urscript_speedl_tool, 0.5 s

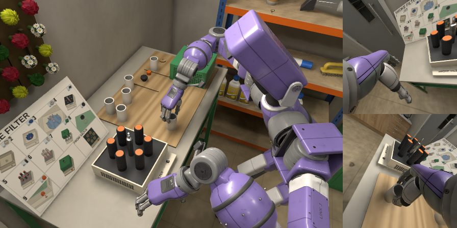R 30 799 759, 0 100 0, -66 0 -75, 42, tips 15 16 124, 23 74 125, 6 73 126, -10 40 66. L -3 680 314, 0 100 0, 99 0 12, 96, tips 15 12 123, 21 -106 124, 4 -106 125, -13 -107 122. Base. Camera 882, 3 72 70, 100 -4 0

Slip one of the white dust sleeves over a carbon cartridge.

speedl(in_tool([0.000, 0.004, -0.058, 0.00, 0.00, 0.00]), a=5) # right
rq_move(192) # right
set_thumb([0.002, 0.030, -0.006]) # right
set_index([-0.001, -0.017, -0.004]) # right
set_middle([0.000, -0.016, -0.005]) # right
set_ring([0.000, 0.000, -0.011]) # right
speedl(in_tool([0.000, 0.000, 0.000, 0.00, 0.00, 0.00]), a=5) # left
rq_move(0) # left
set_thumb([0.000, 0.000, 0.000]) # left
set_index([0.000, 0.000, 0.000]) # left
set_middle([0.000, 0.000, 0.000]) # left
set_ring([0.000, 0.000, 0.000]) # left
set_base([0.000, 0.000, 0.000])
